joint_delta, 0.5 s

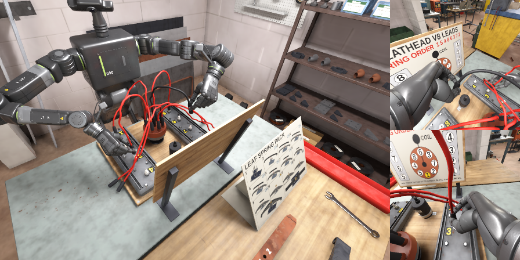R joints 74 64 -85 116 42 -37 103, 512 -171 148, 19 67 -72, 97 -26 1, 3, tips 15 35 123, 16 59 124, 7 45 63, -10 43 56, -22 41 51. L joints 99 17 -75 37 120 -74 2, 632 56 339, -34 -51 -79, -85 52 3, 2, tips 15 -36 123, 16 -60 124, 7 -45 62, -11 -43 56, -22 -42 51. Torso joints 322. Base. Camera 1071 -338 764, -52 51 -68, 66 75 5

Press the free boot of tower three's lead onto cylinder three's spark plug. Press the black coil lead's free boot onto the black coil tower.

R496499499498496503501497t505530485i506471485m500500500r500500500l500500500 L368496510551540575407498t506469485i506531484m500500500r500501500l501500500 T502 B500500500
